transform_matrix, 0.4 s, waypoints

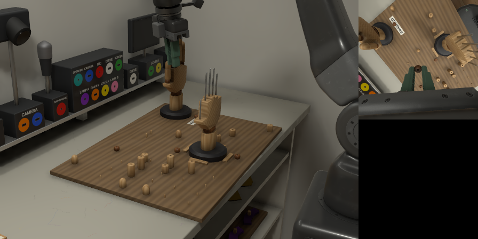R 589 -205 244, -7 -12 -99, -83 56 -1, 14. Base. Camera 55 940 585, 38 -85 -38, -91 -42 3
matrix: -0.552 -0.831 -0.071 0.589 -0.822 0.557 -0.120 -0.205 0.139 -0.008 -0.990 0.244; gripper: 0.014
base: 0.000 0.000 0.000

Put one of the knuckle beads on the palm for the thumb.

matrix: -0.110 -0.994 -0.014 0.479 -0.984 0.111 -0.140 -0.110 0.141 -0.001 -0.990 0.275; gripper: 0.000
